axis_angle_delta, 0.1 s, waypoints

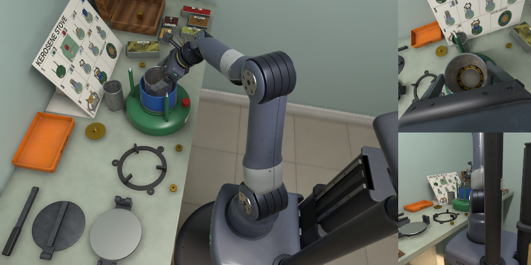R 433 -388 211, 64 -1 -76, -1 -100 0, 101. Base. Camera 276 355 1035, -1 -54 -84, -99 -12 9

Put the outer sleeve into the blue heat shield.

position: 0.0 0.0 -1.8; rotation: 0.56 0.73 -0.39 0.8; gripper: 9.6
base: 0.0 0.0 0.1
